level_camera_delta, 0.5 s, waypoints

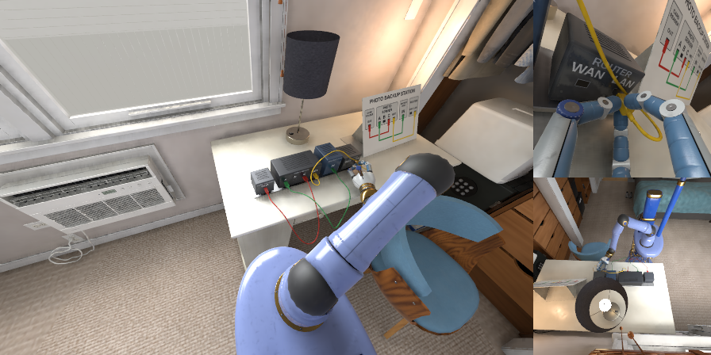R 444 607 613, 14 10 98, 99 -8 -13, 6, tips 0 -10 143, 11 5 144, -11 4 144. Base. Camera 654, 0 75 66, 100 0 0

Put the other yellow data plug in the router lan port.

R497500508500500500494t500507495i485492490m516493490 B500500500
